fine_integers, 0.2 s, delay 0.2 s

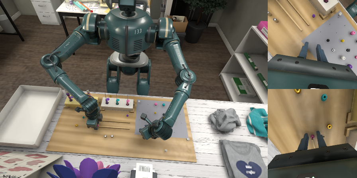R 501 -144 822, 0 0 -100, -100 -1 0, 29. L 521 132 866, -41 -33 -85, -63 78 0, 29. Base. Camera 886 74 1647, -64 -2 -77, -6 100 3
50145,-14379,82248,22330,-22071,51,2851,52075,13211,86574,8637,-24563,2469,2850,0,0,0

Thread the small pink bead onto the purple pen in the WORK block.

50149,-14389,82267,22329,-22072,51,2851,59461,22431,85532,11147,-27986,747,2850,8,-8,1
